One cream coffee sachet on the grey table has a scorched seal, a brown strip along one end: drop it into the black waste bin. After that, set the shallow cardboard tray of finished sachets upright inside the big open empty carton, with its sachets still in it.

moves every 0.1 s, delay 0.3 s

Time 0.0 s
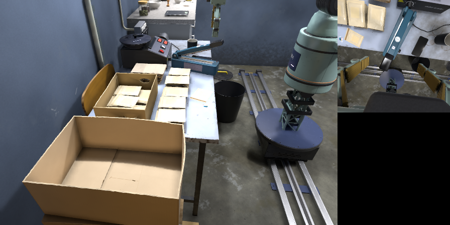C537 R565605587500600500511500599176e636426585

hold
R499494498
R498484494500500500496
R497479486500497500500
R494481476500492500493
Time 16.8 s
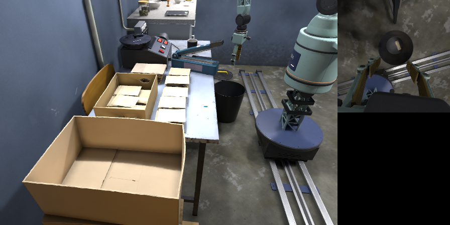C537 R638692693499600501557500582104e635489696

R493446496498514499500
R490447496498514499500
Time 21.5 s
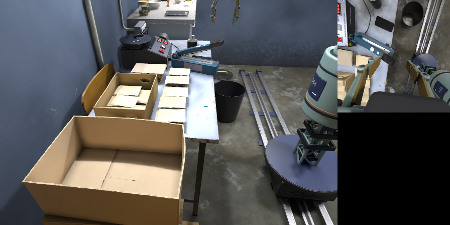C537 R577588579500600500600500491104e647421530

B501538500
B500531500
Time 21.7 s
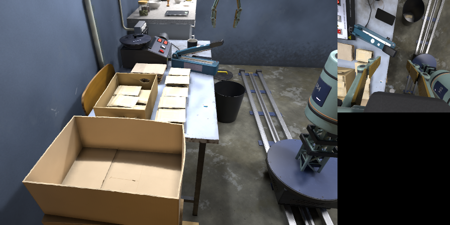C537 R576588567500600501600500491104e646421519

B499523500
B500514500
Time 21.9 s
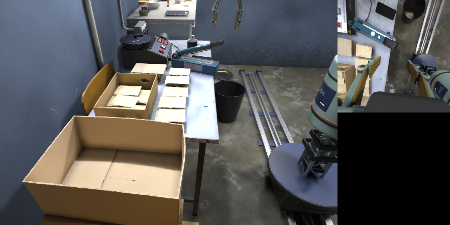C537 R574588558500600501600500491104e645421511

B501507500
hold
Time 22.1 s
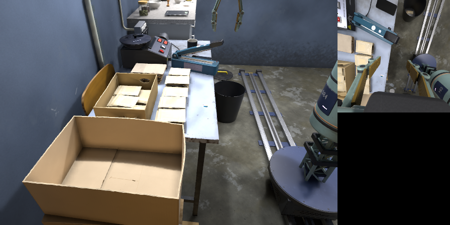C537 R574588552500600501600500491104e644421506

hold
hold
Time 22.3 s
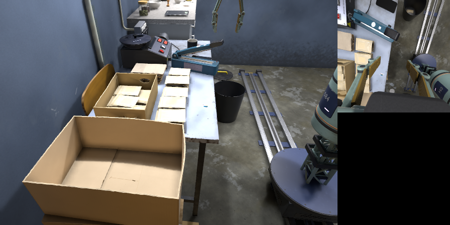C537 R574588550500600501600500491104e644420505

hold
hold
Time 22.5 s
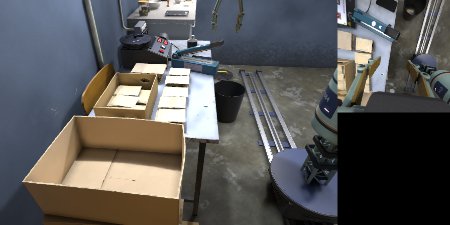C537 R574588550500600500600500491104e644420504

R493502494
R484504487500500500493
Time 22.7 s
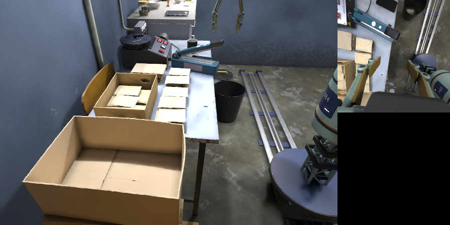C537 R574588550500600500600500491104e644421504

R472507479
R465509473500500500488
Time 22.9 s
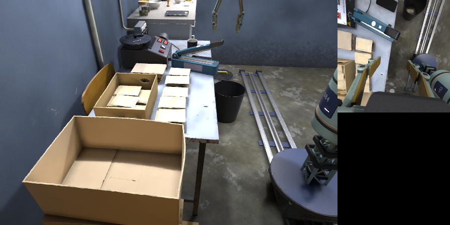C537 R573588550500600500600500491104e643421504

R460510469
R459510468500500501494
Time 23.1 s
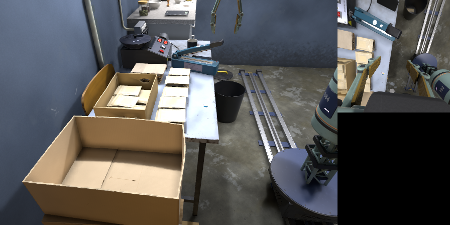C537 R569589546500600500600500491104e639422503

R458510468
R458511467499499501495
